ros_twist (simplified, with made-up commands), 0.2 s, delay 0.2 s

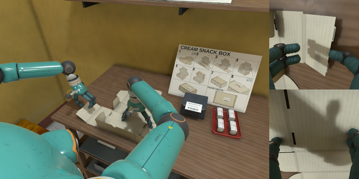R 540 -59 16, 0 0 -100, 0 100 0, 126, tips 0 -75 146, 12 74 146, -12 74 147. L 511 225 45, -3 -27 -96, 2 96 -27, 50, tips 0 35 132, 12 -32 130, -12 -32 130. Base. Camera -14 -330 676, 72 36 -59, 42 -91 -4

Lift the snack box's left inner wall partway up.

right_twist: {linear: {x: 0.000, y: 0.000, z: 0.000}, angular: {x: 0.00, y: 0.00, z: 0.00}}
right_gripper: {position: 0.117}
right_thumb: {thumb_x: 0.000, thumb_y: 0.000, thumb_z: 0.000}
right_index: {index_x: 0.000, index_y: 0.000, index_z: 0.000}
right_middle: {middle_x: 0.000, middle_y: 0.000, middle_z: 0.000}
left_twist: {linear: {x: 0.001, y: 0.026, z: -0.032}, angular: {x: -0.01, y: -0.04, z: 0.00}}
left_gripper: {position: 0.046}
left_thumb: {thumb_x: 0.000, thumb_y: 0.000, thumb_z: 0.000}
left_index: {index_x: 0.000, index_y: 0.000, index_z: 0.000}
left_middle: {middle_x: 0.000, middle_y: 0.000, middle_z: 0.000}
cmd_vel: {linear: {x: 0.000, y: 0.000}, angular: {z: 0.00}}
